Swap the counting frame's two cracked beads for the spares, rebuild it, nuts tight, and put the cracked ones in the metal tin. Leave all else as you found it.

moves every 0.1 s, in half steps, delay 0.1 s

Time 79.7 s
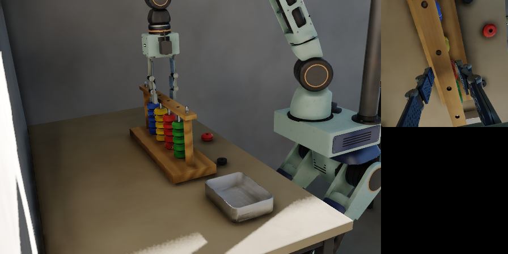C520 R473572525500600500591500542046e555483550

hold
hold
hold
hold
hold
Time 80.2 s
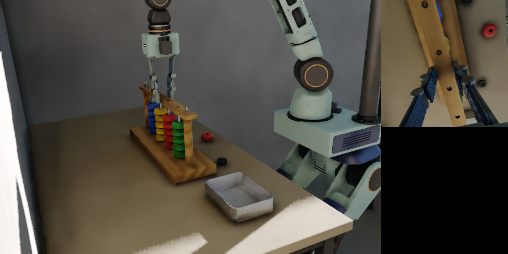C520 R473572525500600500591500542031e555483550

hold
hold
R500482500
R500464500
R500450500
R498448498
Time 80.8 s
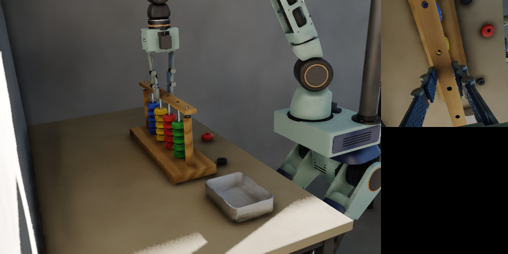C520 R473566525500600500591500542031e556483549

R485460494
R468482486
R445514476
R430540468
R426560468
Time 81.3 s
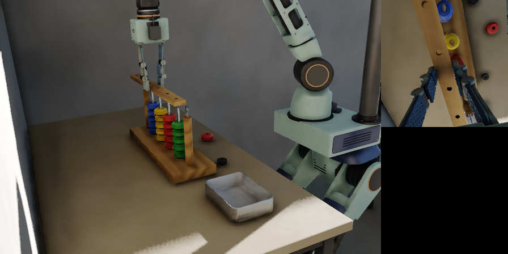C520 R462564520500600500591500542031e544489547

R434570470
R445580476500500502500
R455588481
R468594486
R477596491
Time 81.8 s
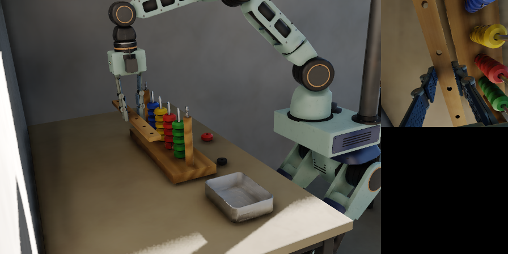C520 R448587514501600501591499541031e528501543

R485598494
R489598495
R496588496
R498570500
R500544500
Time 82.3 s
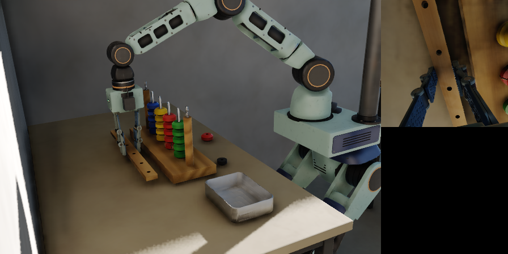C520 R445611512500600500591500541031e521510542

R500526500
R500510500
hold
hold
R500500500
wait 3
